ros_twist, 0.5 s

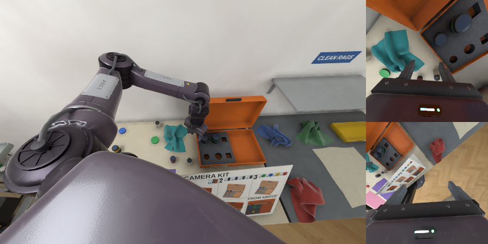R 379 -344 537, 0 0 -100, 0 -100 0, 110. L 435 160 135, 0 0 -100, -17 -99 0, 62. Base. Head 32 54. Camera 117 37 729, 49 30 -81, 52 -85 0

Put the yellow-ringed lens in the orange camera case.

right_twist: {linear: {x: 0.000, y: 0.002, z: 0.001}, angular: {x: 0.00, y: 0.00, z: 0.00}}
right_gripper: {position: 0.110}
left_twist: {linear: {x: -0.118, y: 0.147, z: -0.004}, angular: {x: 0.00, y: -0.01, z: -0.01}}
left_gripper: {position: 0.062}
cmd_vel: {linear: {x: 0.000, y: 0.000}, angular: {z: 0.000}}
head: {pan: 0.00, tilt: 0.00}
